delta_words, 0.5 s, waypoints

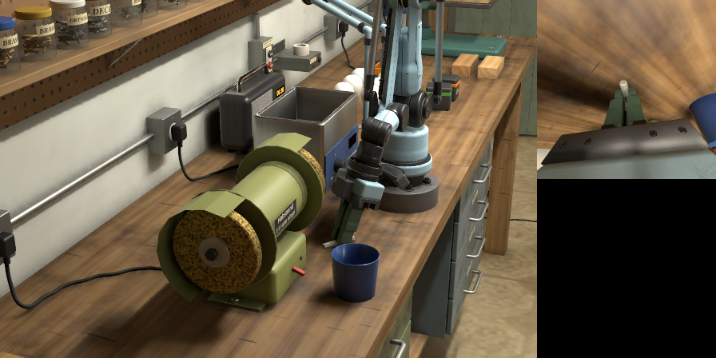R 131 729 1482, -30 94 -17, 48 0 -88, 9. Camera 747, -1 38 93, 100 2 0

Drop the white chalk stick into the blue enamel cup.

R right 19 up 60 near 9 tipnear 7 cw 4 tipright 1 close 9
